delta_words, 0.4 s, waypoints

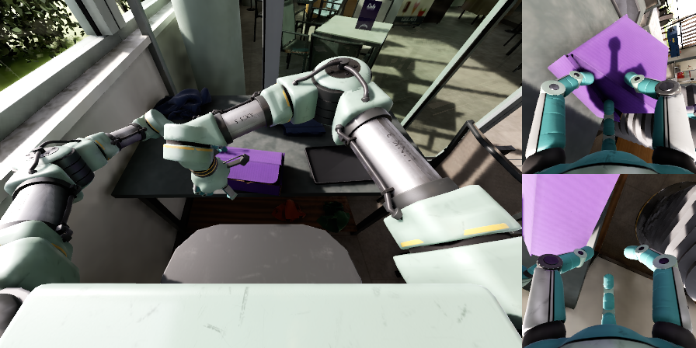R -120 453 270, 3 98 20, -14 20 -97, 52, tips 0 -34 146, 29 17 147, -30 17 146. L -154 499 447, 86 50 -13, 49 -87 -7, 51, tips 0 34 147, 29 -17 147, -29 -17 146. Base. Camera 1401, 0 82 58, 100 0 0

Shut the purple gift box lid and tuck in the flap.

R right 1 down 32 away 20 tipaway 7 tipright 1 open 1t500500500i500500500m500500500 L down 5 tipaway 0 open 8t500499500i506493501m499495501 B500500500
